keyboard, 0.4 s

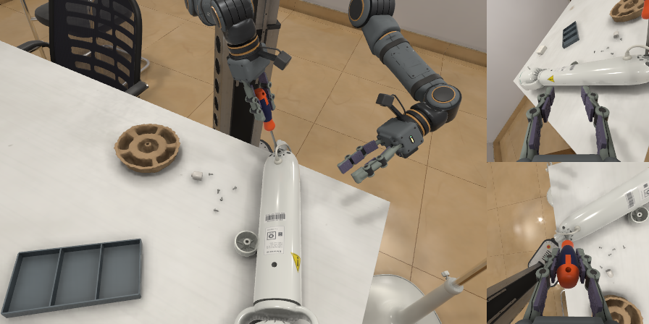R 89 478 602, 38 92 -8, -57 17 -80, 30. L 277 506 452, -76 48 -44, -15 52 84, 50. Camera 683, 6 74 67, 100 -9 0

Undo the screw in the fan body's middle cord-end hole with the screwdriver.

R> d1 f2 s1 q1 x29
